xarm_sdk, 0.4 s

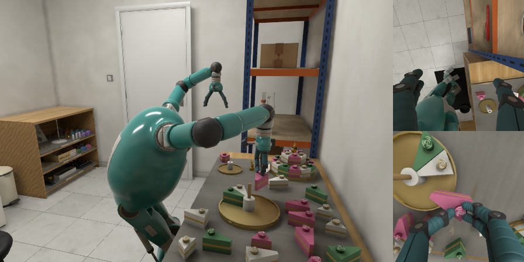R 410 -384 131, 1 0 -100, 19 98 0, 11, tips 0 -14 145, 12 14 146, -12 14 146. L 394 316 295, 0 1 -100, 80 -60 0, 126, tips 0 75 145, 12 -74 147, -12 -74 147. Base. Camera -10 -1277 541, 17 95 -25, 98 -17 -1
right.set_servo_cartesian([410.1, -384.5, 131.3, -179.9, 0.4, 169.2])
right.set_gripper_position(75)
right.move_thumb(0.0, -14.2, 144.7)
right.move_index(11.5, 14.2, 146.2)
right.move_middle(-11.5, 13.7, 146.1)
left.set_servo_cartesian([394.4, 316.2, 294.5, -179.8, -0.6, 53.2])
left.set_gripper_position(850)
left.move_thumb(0.0, 75.1, 145.5)
left.move_index(11.5, -74.1, 146.5)
left.move_middle(-11.5, -74.1, 146.5)
base.move(0.0, 0.0, 0.0)

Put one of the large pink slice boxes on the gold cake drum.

right.set_servo_cartesian([368.3, -403.7, 104.8, -180.1, 0.4, 184.9])
right.set_gripper_position(0)
right.move_thumb(0.0, -7.1, 142.0)
right.move_index(11.5, 8.2, 144.3)
right.move_middle(-11.5, 10.0, 144.6)
left.set_servo_cartesian([394.7, 316.1, 294.5, -179.8, -0.6, 53.2])
base.move(-0.1, 0.1, 0.0)
